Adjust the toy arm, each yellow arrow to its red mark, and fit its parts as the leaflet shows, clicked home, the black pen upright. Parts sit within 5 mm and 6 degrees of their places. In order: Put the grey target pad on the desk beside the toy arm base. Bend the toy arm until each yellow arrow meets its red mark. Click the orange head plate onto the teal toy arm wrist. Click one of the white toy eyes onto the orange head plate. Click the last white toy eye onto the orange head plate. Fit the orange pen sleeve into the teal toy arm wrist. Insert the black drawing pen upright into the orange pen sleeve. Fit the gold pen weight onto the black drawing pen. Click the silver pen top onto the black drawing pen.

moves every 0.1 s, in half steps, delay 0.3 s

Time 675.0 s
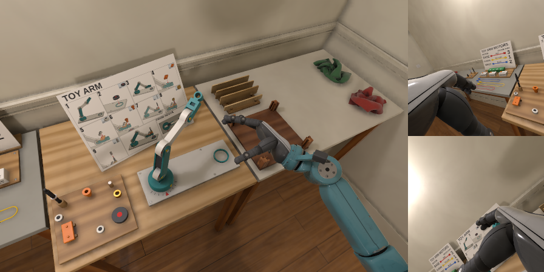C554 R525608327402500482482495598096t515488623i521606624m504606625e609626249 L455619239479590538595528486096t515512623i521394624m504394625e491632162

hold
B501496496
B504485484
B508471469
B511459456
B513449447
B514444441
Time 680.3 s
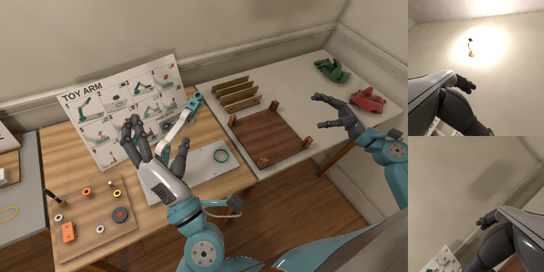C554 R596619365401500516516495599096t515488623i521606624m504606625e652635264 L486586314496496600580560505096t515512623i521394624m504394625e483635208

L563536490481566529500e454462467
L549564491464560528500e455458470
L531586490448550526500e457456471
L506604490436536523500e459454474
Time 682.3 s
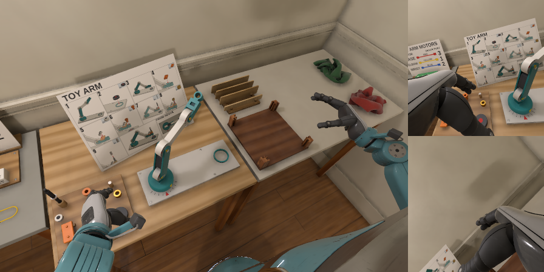C554 R596619365401500516516495599096t515488623i521606624m504606625e652635264 L458638293529590534577500436096t515512623i521394624m504394625e453599187

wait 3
Lm500503500
Li498500500m500520498
Li496500500m500547483
Li495500500m502555459
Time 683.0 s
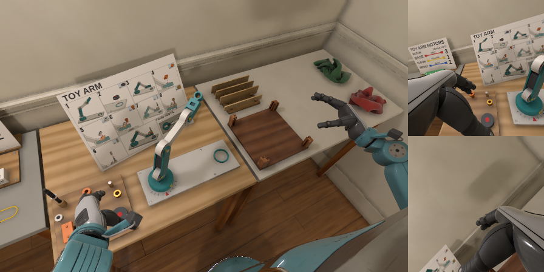C554 R596619365401500516516495599096t515488623i521606624m504606625e652635264 L456638292525591533580500440096t515512623i521394624m504394625e453599188

Lm502538454
Li498500500m502515468
hold
Lm500501496
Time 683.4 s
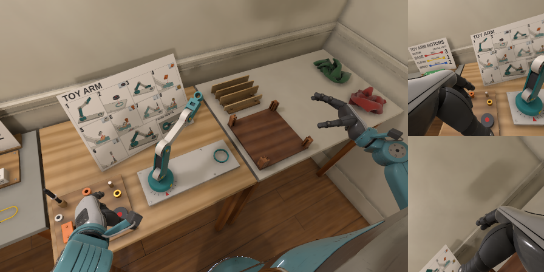C554 R596619365401500516516495599096t515488623i521606624m504606625e652635264 L456638292525591533580500440075t515512623i517395624m505449596e453599188

hold
Rm500497500
Ri498500500m500480498
Ri496500500m500453483
Ri495500500m502445459
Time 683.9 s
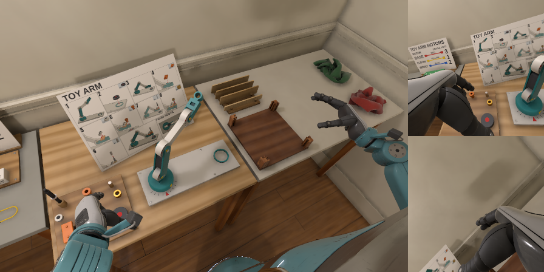C554 R596619365401500516516495599096t515488623i521606624m504606625e652635264 L456638292525591533580500440072t515512623i516394624m506457574e453599188

Rm502462454
Ri498500500m502485468
hold
Rm500499496
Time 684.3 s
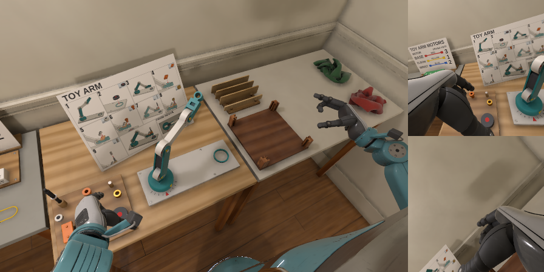C554 R596619365401500516516495599073t515488623i516605624m506547588e652635264 L456638292525591533580500440072t515512623i516394624m506457574e453599188

Rt500501500i500499500 Lt500499500i500501500
R489498503502498497500t500506501i500493501 L495512501t500494502i500506502
R474494508503492490500t500511501i500489501 L488530505t500489501i500511501
R458490513506488485500t500515501i500486501 L480554511t500485501i500515501
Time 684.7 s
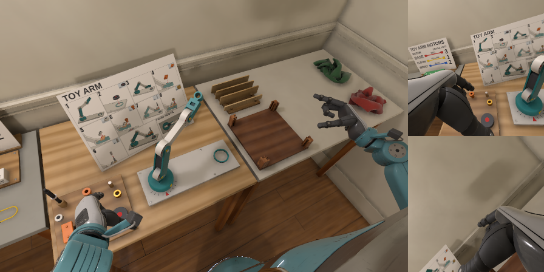C554 R596619365401500516516495599072t515488623i516605624m506543575e652635264 L456638292525591533580500440072t515512623i516395624m506457574e453599188

R447488516508486482500t500513500i500486500 L471576514
R436484519508484477500t500512500i500487500 L466592515t500496500i500504500
R428482521510480474500t500508500i500494500 L462598515
R424480521511478472500t500512500i500490500m500500499 L462596518t500495500i500505500
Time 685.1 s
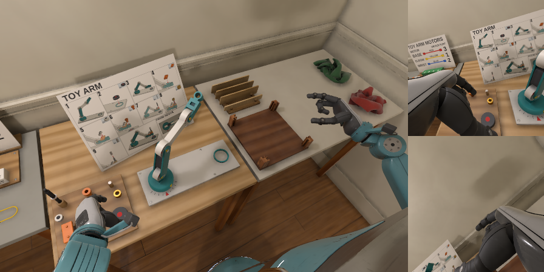C554 R590617367401507510510491599051t515501624i516591625m506543574e654635269 L453646293526591533580500439051t515499625i516409626m506457574e454602188

R423482523511480472500t500503500i500497500m501500500 L463590516502500501500t500485500i500514500m500500497
R423482523511480472500t500503500i500498500 L471574511t501479499i501520499
R423480523512480470500t500507499i500492499m500500499 L480554507t500504500i500495500m500500501
R423480523512480470500t500499500i499500500m499500500 L488530505i499488500
